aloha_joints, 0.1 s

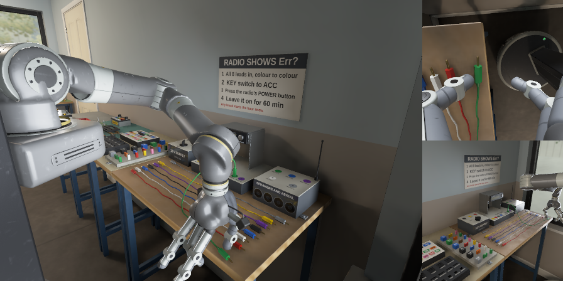R joints 5 98 -70 129 -42 -96 -74, 184 -361 884, 0 0 -100, -83 56 0, 64, tips 0 -44 169, 30 122 159, 0 43 172, -30 125 157. Torso joints 922. Base. Camera -263 -508 1323, 90 32 -29, 34 -94 1
[0.085, 1.708, -1.228, 2.245, -0.739, -1.673, -1.285, 0.42, 0.000, -0.044, 0.169, 0.030, 0.122, 0.159, 0.000, 0.043, 0.172, -0.030, 0.125, 0.157, 0.922, 0.000, 0.000, 0.000]

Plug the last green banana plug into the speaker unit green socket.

[0.081, 1.717, -1.209, 2.247, -0.726, -1.657, -1.287, 0.42, 0.000, -0.045, 0.169, 0.030, 0.126, 0.156, 0.000, 0.043, 0.172, -0.030, 0.125, 0.157, 0.922, 0.000, 0.000, 0.000]
